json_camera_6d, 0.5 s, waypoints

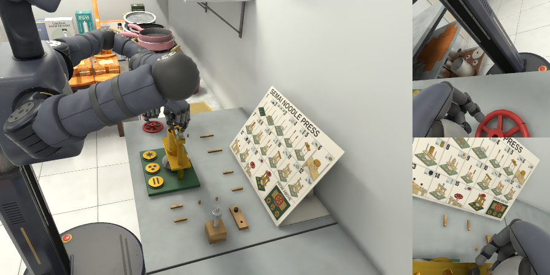R -94 -33 943, -5 85 53, 97 16 -16, 10, tips 15 29 124, 15 65 126, 7 43 70, -10 41 63, -22 40 56. L -238 -86 1282, -4 82 57, 55 -46 70, 23, tips 15 -21 124, 15 -73 125, 6 -43 74, -10 -41 66, -21 -39 60. Base. Camera 726, 4 -82 -57
{"right": {"position": [-0.094, -0.033, 0.943], "rotation": [0.216, -0.506, 0.835, 0.975, 0.159, -0.156], "gripper": 0.010, "thumb": [0.015, 0.029, 0.124], "index": [0.015, 0.065, 0.126], "middle": [0.007, 0.043, 0.070], "ring": [-0.010, 0.041, 0.063], "little": [-0.022, 0.040, 0.056]}, "left": {"position": [-0.238, -0.086, 1.282], "rotation": [-0.837, -0.341, 0.428, 0.546, -0.463, 0.698], "gripper": 0.023, "thumb": [0.015, -0.021, 0.124], "index": [0.015, -0.073, 0.125], "middle": [0.006, -0.043, 0.074], "ring": [-0.010, -0.041, 0.066], "little": [-0.021, -0.039, 0.060]}, "base": [0.000, 0.000, 0.000]}

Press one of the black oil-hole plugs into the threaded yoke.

{"right": {"position": [-0.095, -0.044, 0.937], "rotation": [0.219, -0.553, 0.804, 0.975, 0.157, -0.158], "gripper": 0.010, "thumb": [0.015, 0.029, 0.124], "index": [0.015, 0.065, 0.126], "middle": [0.006, 0.044, 0.073], "ring": [-0.010, 0.040, 0.066], "little": [-0.021, 0.040, 0.059]}, "left": {"position": [-0.238, -0.086, 1.282], "rotation": [-0.837, -0.341, 0.428, 0.546, -0.463, 0.698], "gripper": 0.023, "thumb": [0.015, -0.021, 0.124], "index": [0.015, -0.073, 0.125], "middle": [0.006, -0.044, 0.074], "ring": [-0.010, -0.040, 0.065], "little": [-0.021, -0.039, 0.059]}, "base": [0.000, 0.000, 0.000]}
